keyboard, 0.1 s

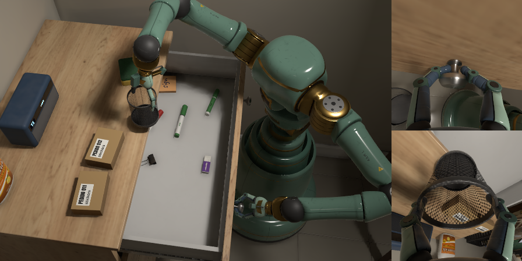R -146 843 688, -15 98 -14, 66 0 -75, 74, tips 0 -44 97, 0 41 97. L 122 1054 463, -81 51 29, 11 -35 93, 11, tips 0 10 94, 0 -12 95. Camera 1800, 0 82 57, 100 0 0

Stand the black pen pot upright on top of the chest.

R> a17 f1 w11 x15 L> x11
